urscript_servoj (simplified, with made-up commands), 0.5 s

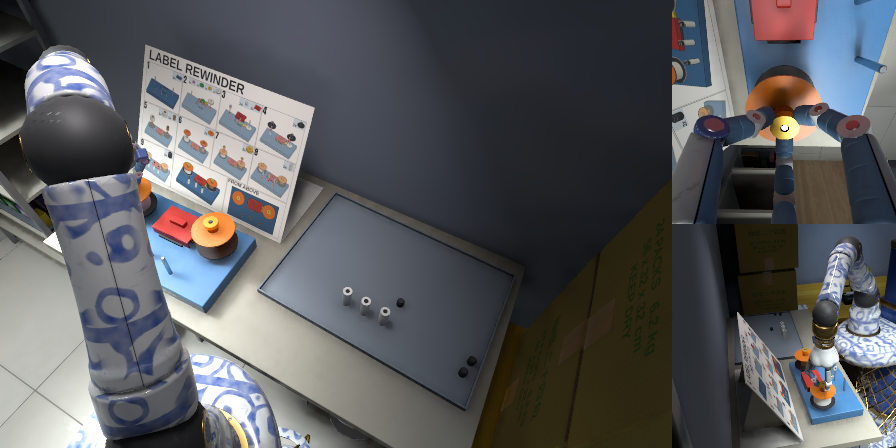R joints -20 36 18 79 -11 67 -91, 517 280 122, 0 0 -100, -64 77 0, 21, tips 0 -18 146, 17 9 146, -16 10 146. Torso joints 505. Camera -12 -192 756, 61 5 -79, 12 -99 4
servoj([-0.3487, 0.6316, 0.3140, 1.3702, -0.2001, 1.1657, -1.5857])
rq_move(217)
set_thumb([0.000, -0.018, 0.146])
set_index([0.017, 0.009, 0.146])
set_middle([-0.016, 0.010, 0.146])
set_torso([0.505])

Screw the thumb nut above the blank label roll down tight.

servoj([-0.4956, 0.6159, 0.0885, 1.3642, -0.0576, 1.1599, -0.6027])
rq_move(244)
set_thumb([0.000, -0.006, 0.141])
set_index([0.000, 0.003, 0.137])
set_middle([-0.001, -0.001, 0.138])
